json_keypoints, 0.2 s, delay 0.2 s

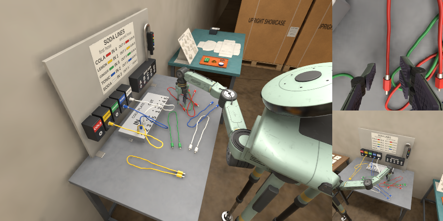R 741 -386 46, -5 4 -100, -54 -84 0, 41. Base. Camera 247 582 915, 41 -62 -66, -84 -54 -1
{"arm": {"points": [747.2, -390.7, 165.5, 758.1, -360.5, 45.8, 724.7, -412.0, 45.6]}, "base": [0.0, 0.0, 0.000]}

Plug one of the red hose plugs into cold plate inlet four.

{"arm": {"points": [750.5, -393.1, 140.7, 756.3, -375.9, 20.8, 737.1, -405.9, 20.9]}, "base": [-0.1, 0.0, 0.000]}
